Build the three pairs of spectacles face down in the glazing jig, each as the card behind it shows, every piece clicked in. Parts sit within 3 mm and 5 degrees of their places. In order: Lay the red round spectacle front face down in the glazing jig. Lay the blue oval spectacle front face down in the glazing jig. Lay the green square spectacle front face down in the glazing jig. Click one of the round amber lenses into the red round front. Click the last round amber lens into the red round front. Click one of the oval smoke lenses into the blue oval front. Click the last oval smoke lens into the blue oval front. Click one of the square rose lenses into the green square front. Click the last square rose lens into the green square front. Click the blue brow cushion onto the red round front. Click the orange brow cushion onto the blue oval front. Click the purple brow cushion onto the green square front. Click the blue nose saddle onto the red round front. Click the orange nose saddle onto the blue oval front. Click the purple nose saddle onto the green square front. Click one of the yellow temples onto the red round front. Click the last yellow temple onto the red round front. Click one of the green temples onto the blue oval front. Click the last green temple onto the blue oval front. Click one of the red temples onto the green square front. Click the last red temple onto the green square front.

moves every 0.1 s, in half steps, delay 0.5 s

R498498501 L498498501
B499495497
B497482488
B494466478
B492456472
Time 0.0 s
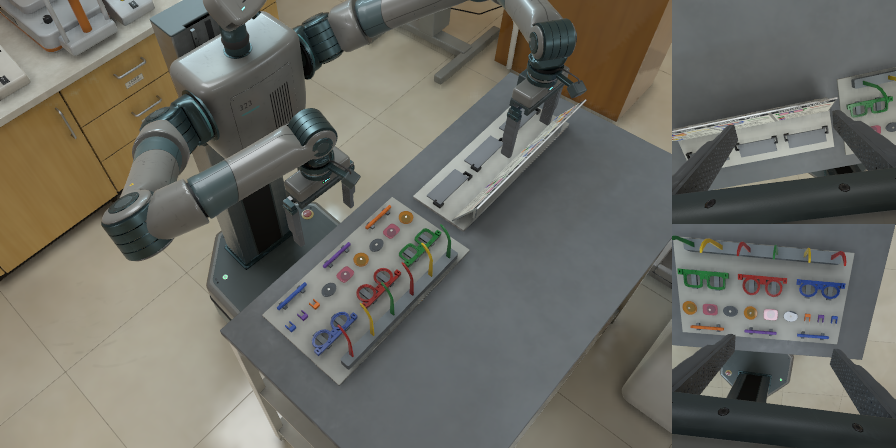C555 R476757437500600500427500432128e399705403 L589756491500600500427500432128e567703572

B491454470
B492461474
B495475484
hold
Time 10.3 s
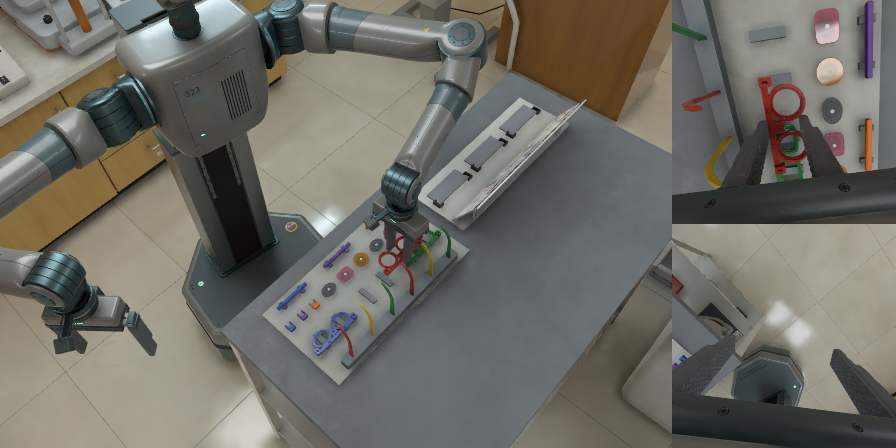C555 R377763370501600500400501505128e299712402 L518813454500600500427500569041e553716524

L595500622e505508642
L595498622e497508637
L593498623e490508630
L593498623
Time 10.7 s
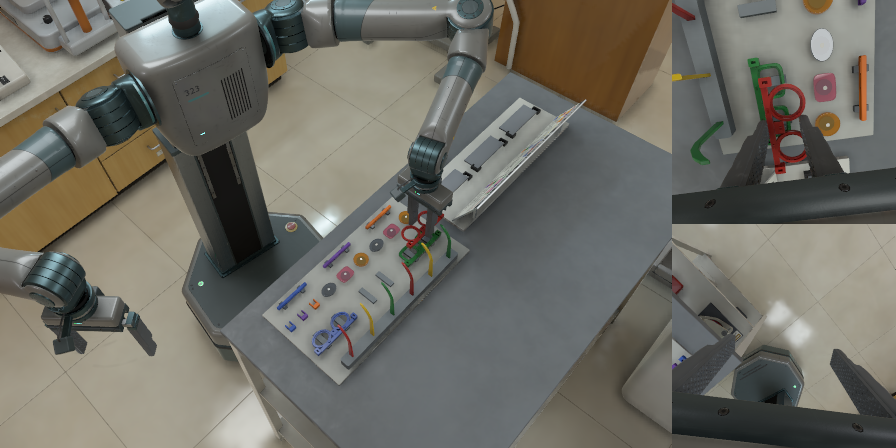C555 R377763370501600500400501505128e299711402 L535813475500600500427500569041e560715551

L593498623501500497500
L595498622
L595500622
L595498622
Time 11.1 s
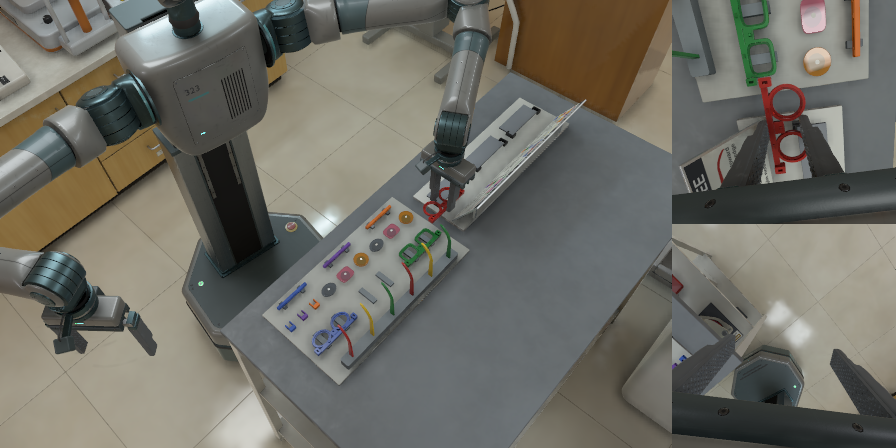C555 R377763370501600500400501505128e299711402 L550813494499600500427500569041e560717574

L594498620
L592498622
L592498622
L593498623
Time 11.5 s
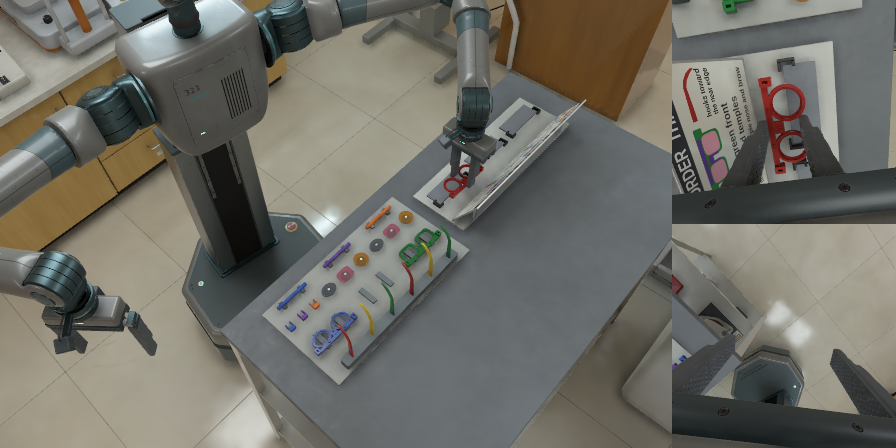C555 R377763370501600500400501505128e299711402 L565813513500600500427500569041e556720594

L593498623
L593498623
L592498622
L592500622
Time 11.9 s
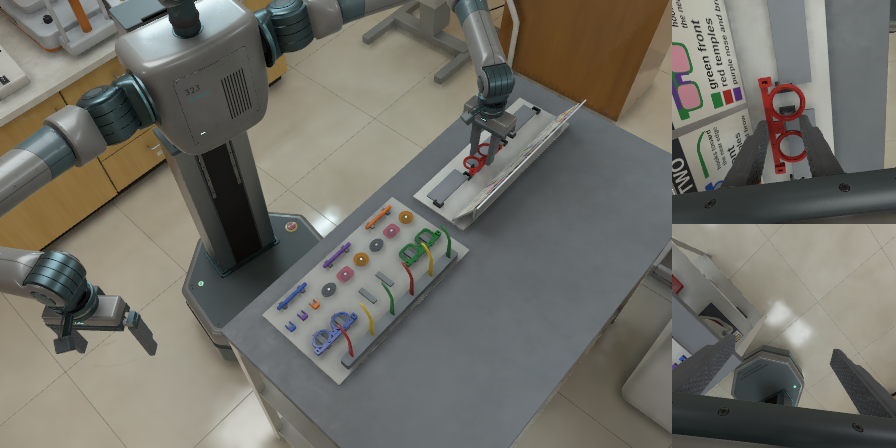C555 R377763370501600500400501505128e299711402 L577813529500600500427500569041e552723606

L588506615
L581514605
L562522582
L541528557
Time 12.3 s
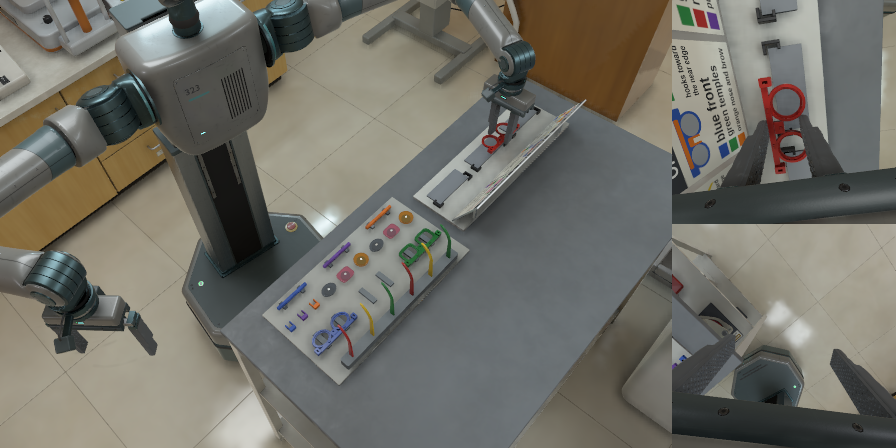C555 R377763370501600500400501505128e299711402 L592813548500600500427500569041e547725616

L522522531
hold
L502504506
hold
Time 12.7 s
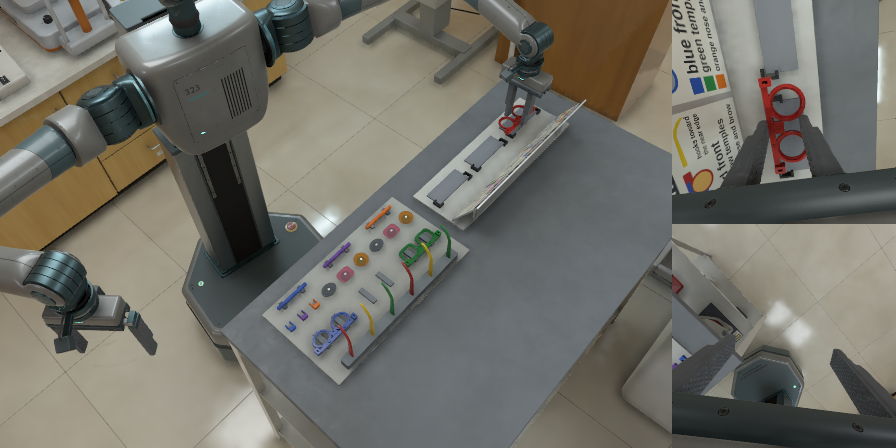C555 R377763370501600500400501505128e299711402 L607815567500600500427500569041e544726620

hold
hold
hold
hold
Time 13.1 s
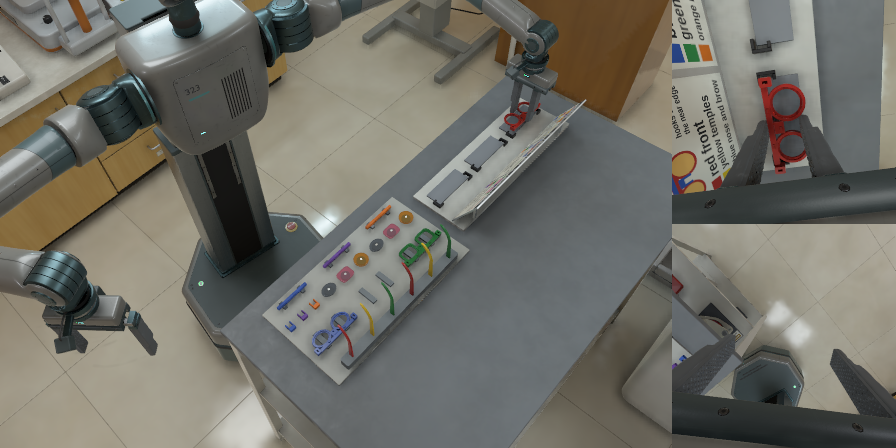C555 R377763370501600500400501505128e299711402 L610818570500600500427500569041e544727620

L497498499
L496498498
hold
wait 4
L498496501
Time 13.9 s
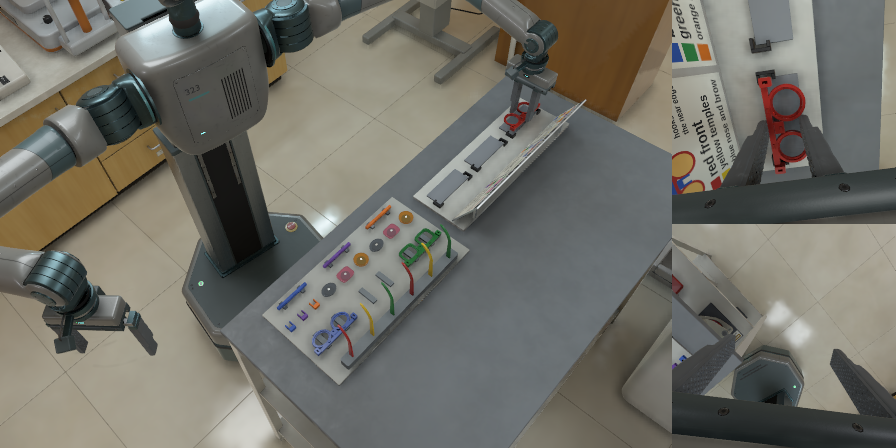C555 R377763370501600500400501505128e299711402 L610818570500600500427500569041e544727620

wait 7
L497504499
L497510499
L497514499501500502500
L497514499
L497512499
L498510501
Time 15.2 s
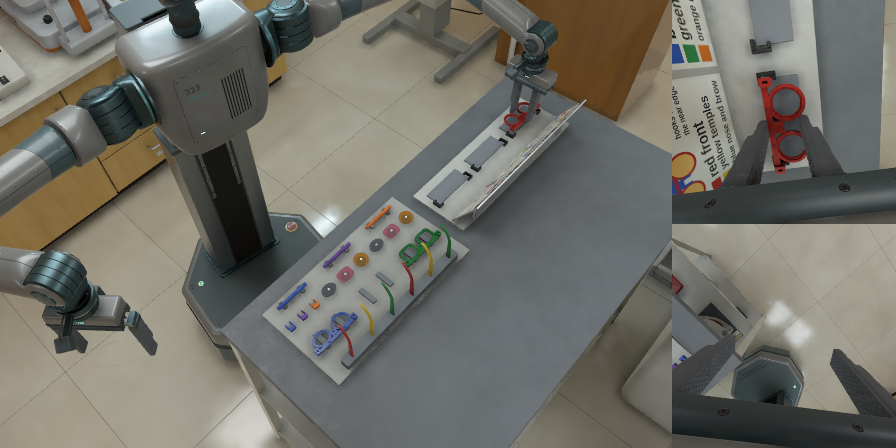C555 R377763370501600500400501505128e299711402 L610818570500600500427500569041e544727620

L498508501
L498506501
hold
hold
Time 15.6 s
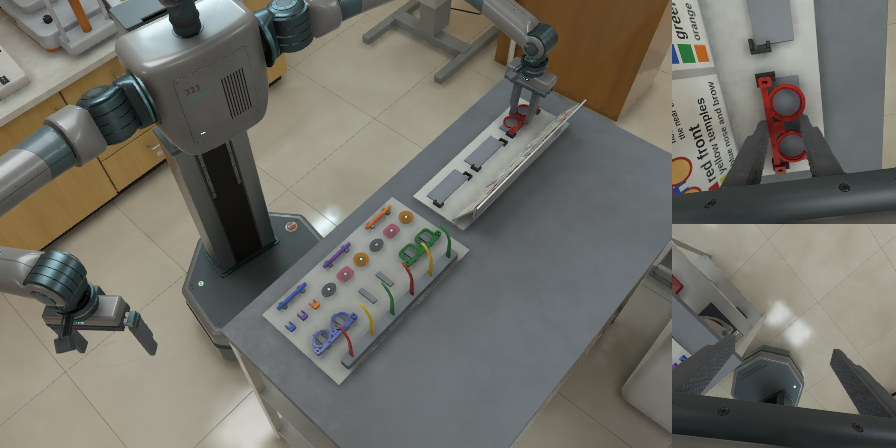C555 R377763370501600500400501505128e299711402 L610821570500600501427499569041e545727618

hold
hold
hold
hold
